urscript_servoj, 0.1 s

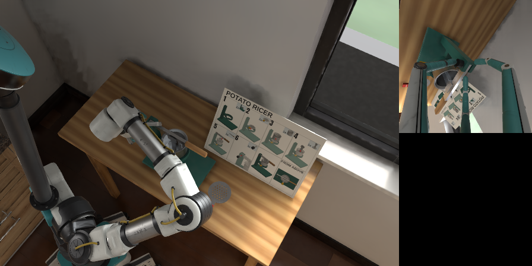R joints 135 27 -78 116 -84 89 -109, 467 57 247, 53 21 -82, 76 30 57, 52, tips 0 -33 199, 28 16 199, -28 16 199. Torso joints 205. Base. Camera 204 -647 1500, 28 40 -88, 81 -59 -1
servoj([2.3487, 0.4775, -1.3618, 2.0199, -1.4678, 1.5450, -1.9049])
rq_move(179)
set_thumb([0.000, -0.033, 0.199])
set_index([0.028, 0.016, 0.199])
set_middle([-0.028, 0.016, 0.199])
set_torso([0.205])
set_base([0.000, 0.000, 0.0000])

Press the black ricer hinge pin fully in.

servoj([2.4104, 0.5010, -1.3262, 2.0566, -1.3884, 1.5711, -1.8746])
rq_move(159)
set_thumb([0.000, -0.042, 0.199])
set_index([0.036, 0.020, 0.199])
set_middle([-0.036, 0.020, 0.199])
